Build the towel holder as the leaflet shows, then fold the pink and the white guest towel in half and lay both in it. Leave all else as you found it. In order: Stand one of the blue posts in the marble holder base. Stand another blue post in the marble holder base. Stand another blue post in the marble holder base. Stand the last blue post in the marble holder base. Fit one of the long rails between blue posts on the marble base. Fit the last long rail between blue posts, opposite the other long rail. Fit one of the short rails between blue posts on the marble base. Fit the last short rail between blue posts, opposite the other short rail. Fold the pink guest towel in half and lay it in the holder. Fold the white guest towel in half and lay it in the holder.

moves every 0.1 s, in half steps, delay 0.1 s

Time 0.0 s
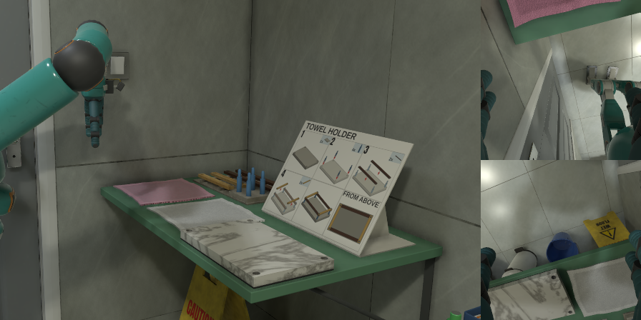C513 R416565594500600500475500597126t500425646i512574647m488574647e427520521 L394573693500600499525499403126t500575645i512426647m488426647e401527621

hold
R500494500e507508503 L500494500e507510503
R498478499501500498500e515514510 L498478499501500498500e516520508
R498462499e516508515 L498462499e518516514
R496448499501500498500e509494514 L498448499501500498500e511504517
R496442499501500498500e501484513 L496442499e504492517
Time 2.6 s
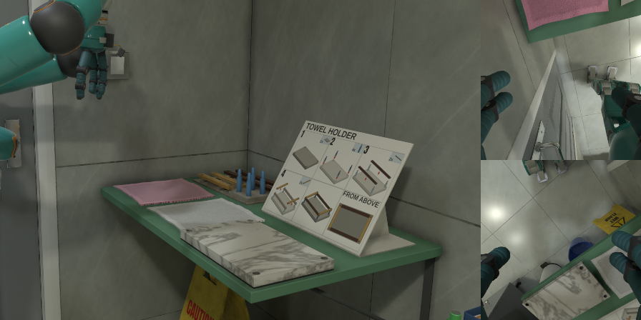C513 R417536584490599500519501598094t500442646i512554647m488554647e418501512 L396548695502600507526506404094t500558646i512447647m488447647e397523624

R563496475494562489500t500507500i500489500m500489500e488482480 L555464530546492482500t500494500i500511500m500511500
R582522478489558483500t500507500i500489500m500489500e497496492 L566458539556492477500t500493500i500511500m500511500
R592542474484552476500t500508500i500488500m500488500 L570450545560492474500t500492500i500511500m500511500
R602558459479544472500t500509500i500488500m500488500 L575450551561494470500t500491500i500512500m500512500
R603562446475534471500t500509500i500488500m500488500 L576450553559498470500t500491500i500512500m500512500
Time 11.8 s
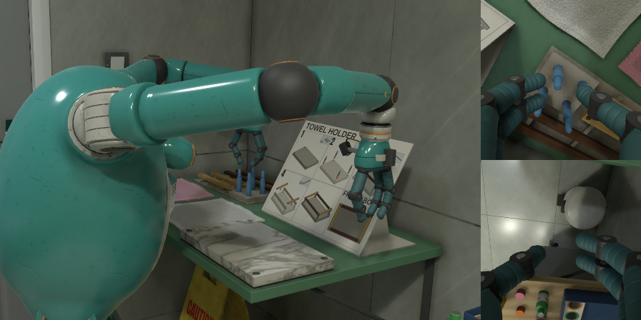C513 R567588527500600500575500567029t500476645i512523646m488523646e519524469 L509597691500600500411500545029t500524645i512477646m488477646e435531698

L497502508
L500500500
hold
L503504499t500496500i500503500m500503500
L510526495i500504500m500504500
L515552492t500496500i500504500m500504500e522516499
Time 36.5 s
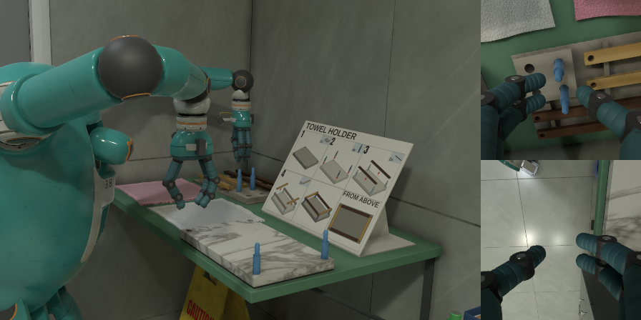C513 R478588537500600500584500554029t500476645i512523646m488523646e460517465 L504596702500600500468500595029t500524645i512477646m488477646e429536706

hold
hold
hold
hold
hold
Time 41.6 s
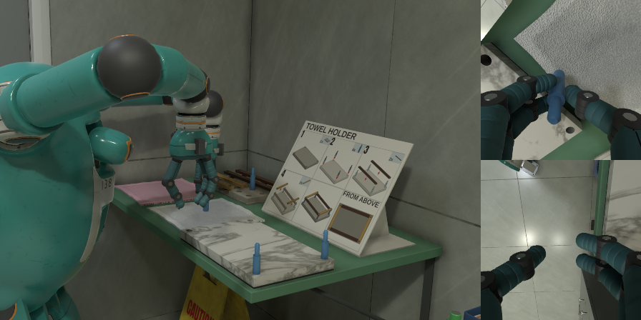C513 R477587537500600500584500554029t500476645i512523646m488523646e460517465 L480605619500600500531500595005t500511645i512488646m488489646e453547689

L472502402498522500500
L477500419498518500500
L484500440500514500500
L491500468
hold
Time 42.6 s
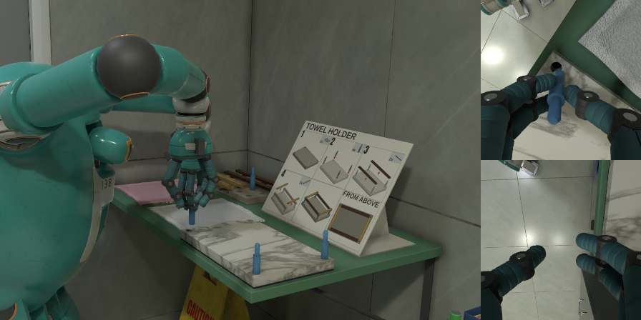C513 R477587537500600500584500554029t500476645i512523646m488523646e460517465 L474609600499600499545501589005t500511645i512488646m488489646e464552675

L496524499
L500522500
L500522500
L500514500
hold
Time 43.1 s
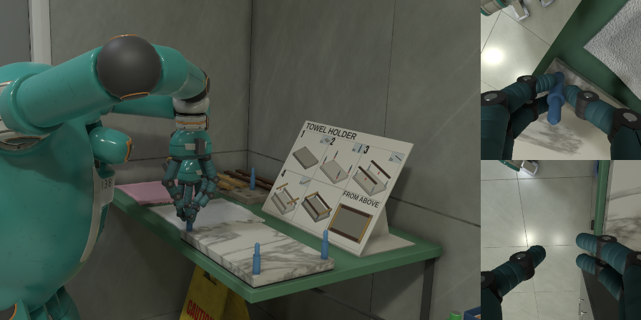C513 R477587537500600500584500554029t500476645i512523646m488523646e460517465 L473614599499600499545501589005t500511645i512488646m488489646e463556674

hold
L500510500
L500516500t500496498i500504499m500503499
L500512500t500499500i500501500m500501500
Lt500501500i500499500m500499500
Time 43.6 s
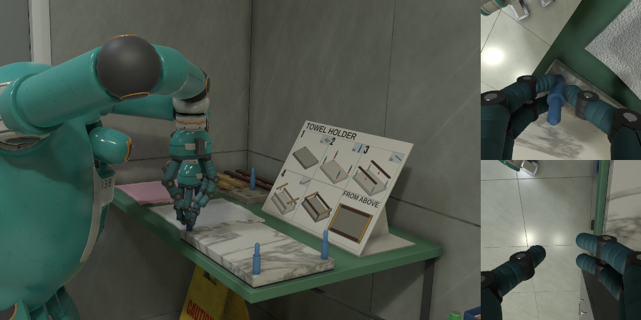C513 R477587537500600500584500554029t500476645i512523646m488523646e460517465 L473616599499600499545501589006t500511645i512488646m488489646e463557674

Lt500502500i500498500m500497500
Lt500503500i500496500m500496500
Lt500504500i500496500m500495500
Lt500510500i500490500m500491500
Li500493500
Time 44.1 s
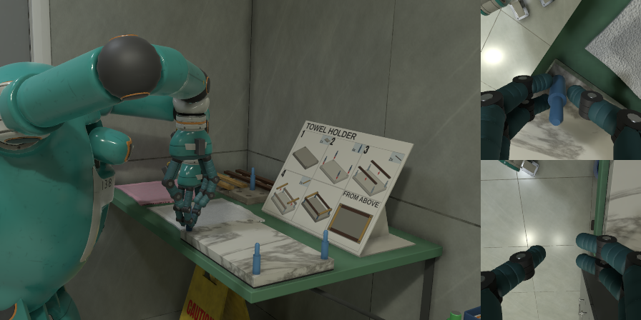C513 R477587537500600500584500554029t500476645i512523646m488523646e460517465 L473617599499600499545501589017t500517645i512482646m488483646e463557674

hold
Lt500503501m500497501
hold
hold
L500492500
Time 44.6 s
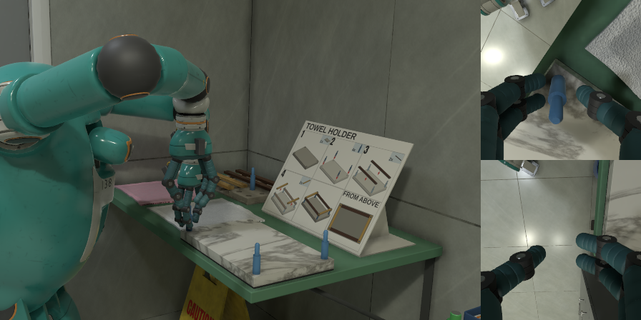C513 R477587537500600500584500554029t500476645i512523646m488523646e460517465 L473617599499600499545501589030t500524646i512477646m488477647e463557674

L500460500
L503426505
L509410518
L514418537502500500500
L524442563e469452550
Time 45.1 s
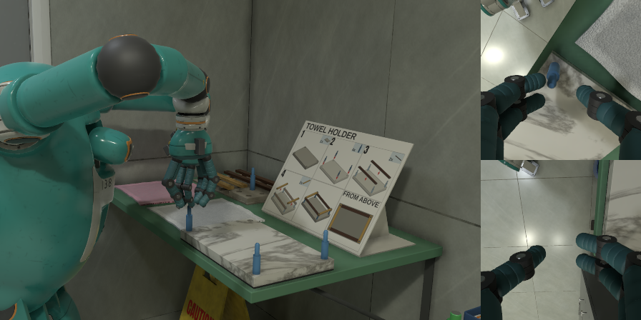C513 R477587537500600500584500554029t500476645i512523646m488523646e460517465 L475599604500600500545500589030t500524646i512477646m488477647e462546678

L532470585500500500500
L536490597
L538502602
L539506604
L539506604
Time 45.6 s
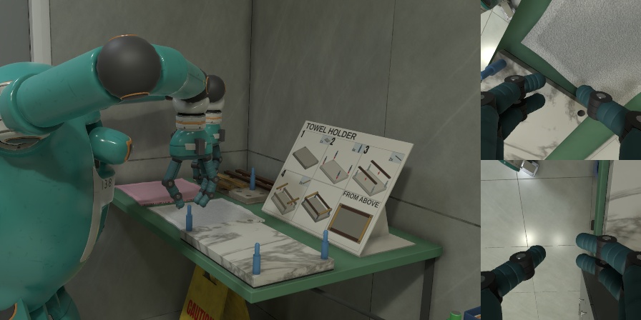C513 R477587537500600500584500554029t500476645i512523646m488523646e460517465 L485596629500600500545500589030t500524646i512477646m488477647e448541694

L539506604
L540504602
L539504604
L540504602
L538506602500500498500
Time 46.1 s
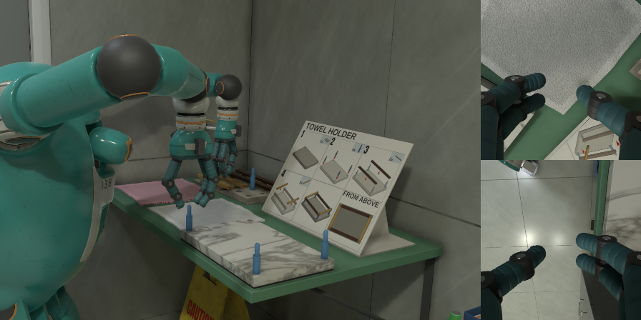C513 R477587537500600500584500554029t500476645i512523646m488523646e460517465 L496597657499600500545500589030t500524646i512477646m488477647e436540703

L540506602e480492511
L539504604e489492506
L540504602
L539506604
L539504604
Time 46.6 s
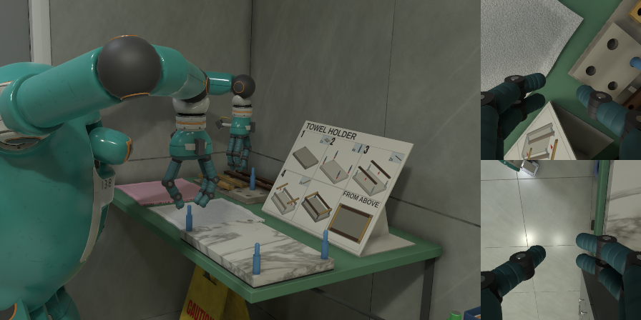C513 R477587537500600500584500554029t500476645i512523646m488523646e460517465 L506598685499600499545501590030t500524646i512477646m488477647e434539704

L538504602
L537504595
L531502580
L523502557
L513502531
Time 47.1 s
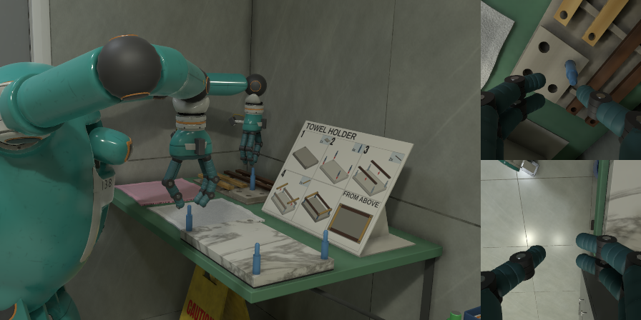C513 R477587537500600500584500554029t500476645i512523646m488523646e460517465 L515599708499600499545501590030t500524646i512477646m488477647e441542700

L505500509
hold
hold
L500526500t500495500i500503501m500505500
L500552500t500494500i500504501m500506500
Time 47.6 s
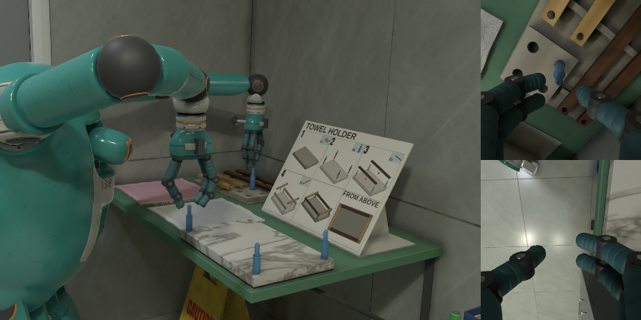C513 R477587537500600500584500554029t500476645i512523646m488523646e460517465 L516601709500600500545500590028t500523646i512478646m488478647e441543699

L502562500t500494500i500505500m500506500
L502556500t500498499i500501499m500501499e500518498
L500546498t500495499i500504499m500504499e500514498
L498532500t500499500i500503500m500502500e498512500
L500518500t500497499m500502499
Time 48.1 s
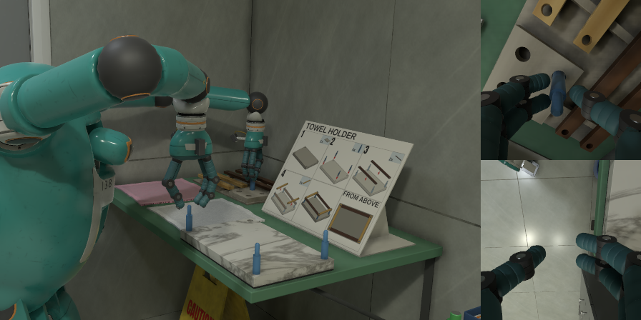C513 R477587537500600500584500554029t500476645i512523646m488523646e460517465 L516615709500600500545500589015t500516645i512483646m488484646e442549699

Lt500494498i500505499m500505499
Lt500501500i500501500m500500501
Lt500498501i500503500m500502501
Lt500499500i500502500m500501500
Lt500489496i500508497m500508497
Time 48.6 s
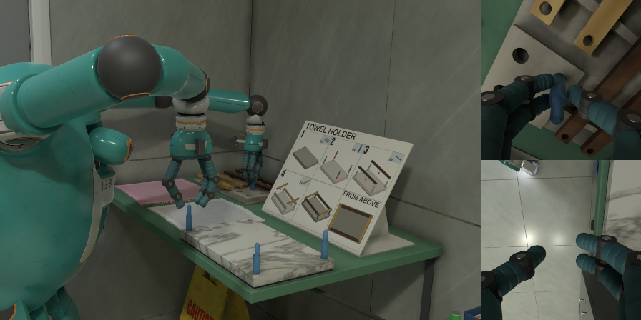C513 R477587537500600500584500554029t500476645i512523646m488523646e460517465 L516616709500600500545500589010t500513645i512487646m488486647e442549699

Lt500482491i500514494m500514494
Lt500485493i500513495
Lt500488494i500511496m500511495
Lt500490496i500509497m500510496
Li500508497
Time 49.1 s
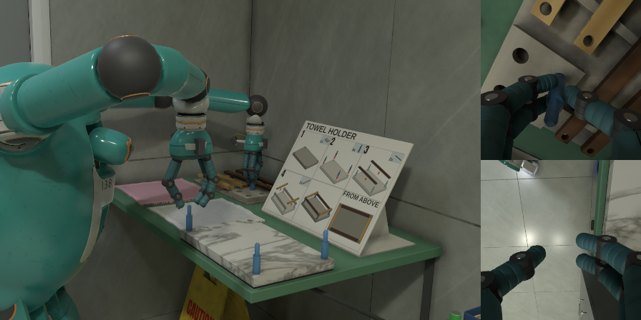C513 R477587537500600500584500554029t500476645i512523646m488523646e460517465 L516616709500600500545500589004t500510644i512489645m488488646e442549699

Lt500491496m500509497
L500496500t500492496i500507497m500508497
L500474498t500492497i500506498m500507497
L499452492
L500448474t500493497
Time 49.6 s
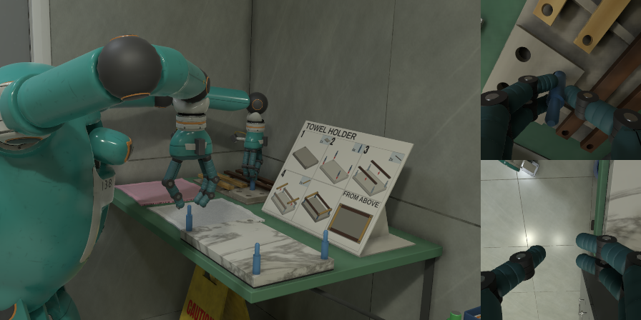C513 R477587537500600500584500554029t500476645i512523646m488523646e460517465 L516610708500600500545500590004t500511644i512489646m488488646e441547699

L500458453
L500478431i500505498m500506498
L500492417t500494497
L500502407
L499502400e512498492
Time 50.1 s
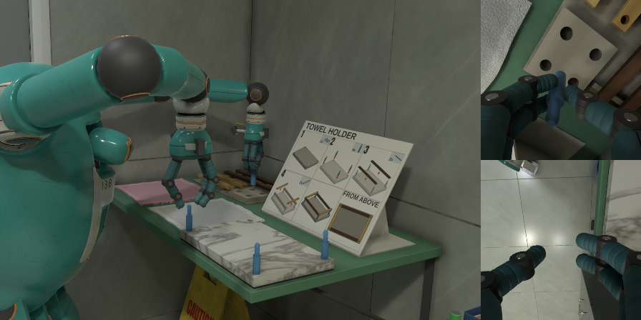C513 R477587537500600500584500554029t500476645i512523646m488523646e460517465 L516605690500600500545500590005t500511644i512489646m488488646e441545700

L499502398e516498487
L499502398e521502483
L499502396
L499504396
L499502398
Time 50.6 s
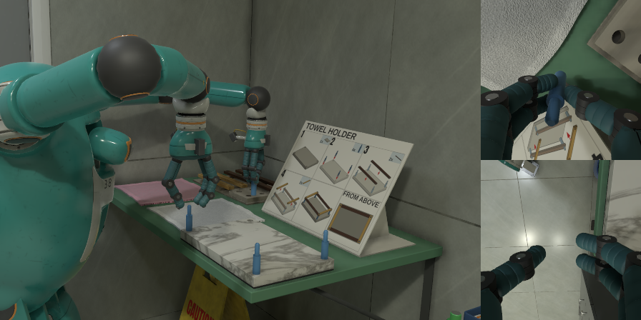C513 R477587537500600500584500554029t500476645i512523646m488523646e460517465 L515605662500600500545500590005t500511644i512489646m488488646e447546695

L499502398
L499502398
L497502396
L499502400e541504452
L500502407e539502452
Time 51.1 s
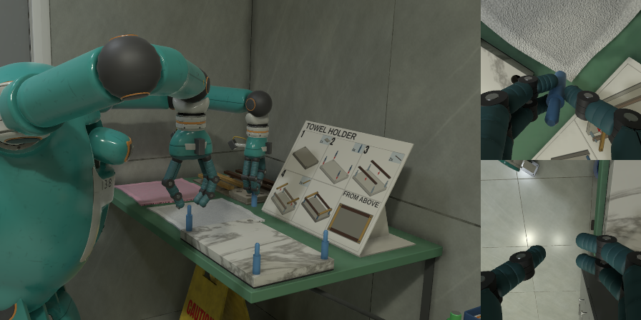C513 R477587537500600500584500554029t500476645i512523646m488523646e460517465 L514606634500600500544500590005t500511644i512489646m488488646e458548684

L499500421
L499502445
L501500472
L500500490
hold
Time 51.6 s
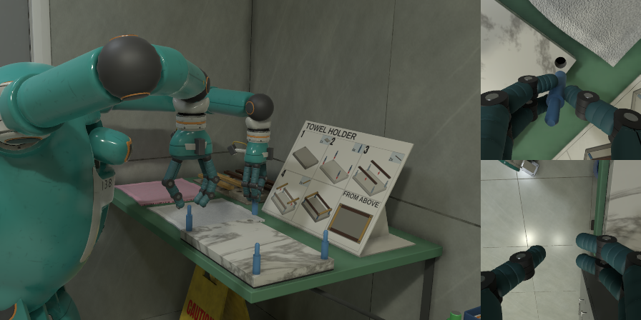C513 R477587537500600500584500554029t500476645i512523646m488523646e460517465 L514606621500600500545500590005t500511644i512489646m488488646e463549677

hold
L490512509495500503500
L481522515493500505500
L486524512
L495520503498500502500
L500522500
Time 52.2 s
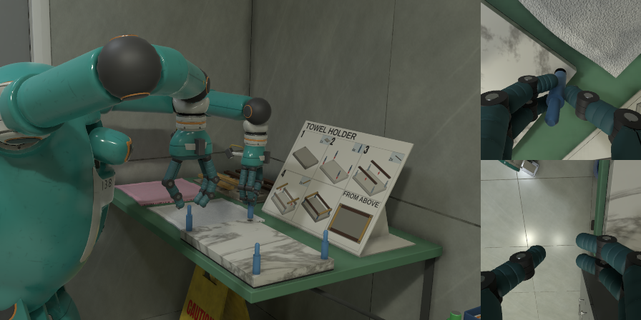C513 R477587537500600500584500554029t500476645i512523646m488523646e460517465 L512610623498600497545504589005t500511644i512489646m488488646e461552679

L500524500
L500516500
hold
hold
hold
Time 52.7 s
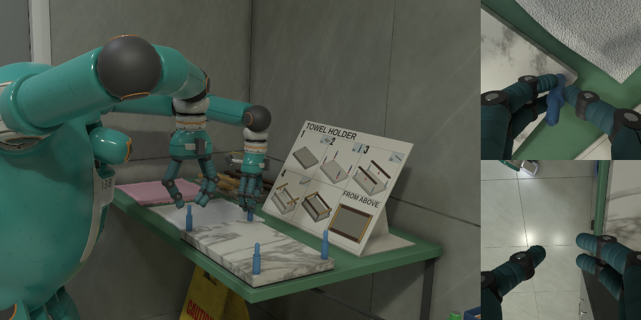C513 R477587537500600500584500554029t500476645i512523646m488523646e460517465 L512614623497600496544504589005t500511644i512489646m488488646e461554679

hold
L500512500
L500522500t500495498i500504498m500505498
L500518500t500498499i500501499m500502499
Lt500501500i500499500m500499500
Lt500502500i500498500m500497500
Lt500503500i500496500m500496500
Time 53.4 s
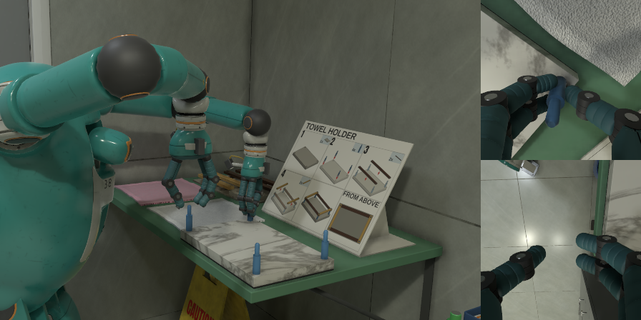C513 R477587537500600500584500554029t500476645i512523646m488523646e460517465 L512616623498600496544504589007t500512644i512488645m488487646e461555679

Lt500504500i500495500m500496500
Lt500509501i500490501m500492501
Lt500509501i500492501
hold
Lm500497500
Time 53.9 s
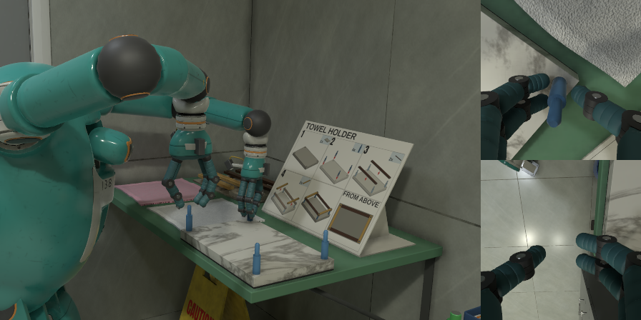C513 R477587537500600500584500554029t500476645i512523646m488523646e460517465 L512617623497600496544504589025t500522645i512479646m488479647e461555679

hold
hold
R503500496 L500492500m500501500
R520500477 L500462500502500498500m500501500
R541500452 L500430502505500497500
R558500431 L496420511505500497500
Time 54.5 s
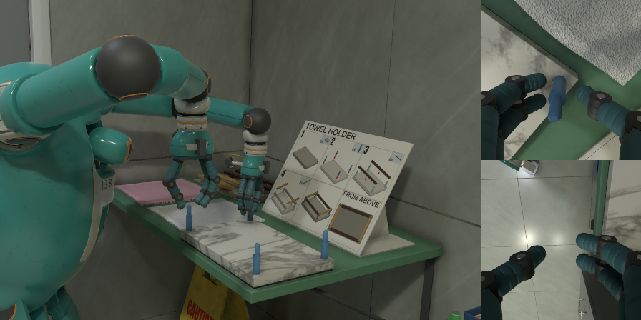C513 R480587534500600500584500554029t500476645i512523646m488523646e458518462 L512611623498600497544503590028t500524645i512478646m488478647e461551680

R568500420 L492432525504500499500
R571500417 L488454547e476466532
R573500417 L483474566
R573500419 L476486583
R568500422 L472494591
